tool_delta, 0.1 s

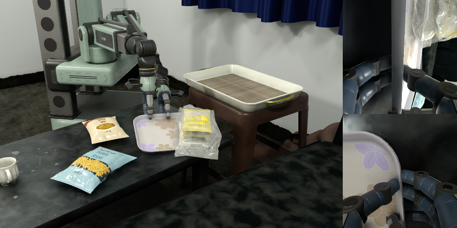R -89 551 1255, 2 99 -15, -17 16 97, 0, tips 0 -8 145, 12 7 146, -12 8 146. L -21 563 1256, 15 44 -89, 8 -90 -43, 2, tips 0 5 143, 12 -14 146, -12 -14 146. Camera 1020, -1 40 92, 100 2 0

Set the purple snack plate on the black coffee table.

R500500500500500500500t500519490i500485493m500484492 L500500491501500500532t500519502i500484500m500483500
